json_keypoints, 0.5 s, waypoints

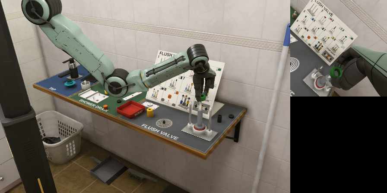R 611 -318 207, 0 0 -100, 88 47 0, 36, tips 20 26 149, 31 82 150, 8 82 150, -14 52 68. Base. Camera -185 -1135 802, 46 75 -47, 84 -55 -6
{"arm": {"points": [610.6, -318.3, 327.4, 585.7, -331.3, 207.4, 635.5, -304.9, 207.4], "thumb": [19.7, 26.5, 149.1], "index": [31.2, 81.8, 150.2], "middle": [8.3, 82.1, 149.9], "ring": [-13.8, 51.9, 67.8]}, "base": [0.0, 0.0, 0.000]}

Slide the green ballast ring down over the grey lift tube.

{"arm": {"points": [606.1, -318.2, 248.9, 591.4, -327.4, 128.3, 628.4, -307.8, 129.6], "thumb": [20.6, 39.9, 146.9], "index": [30.5, 75.8, 149.0], "middle": [7.5, 75.0, 147.8], "ring": [-13.8, 52.0, 67.8]}}
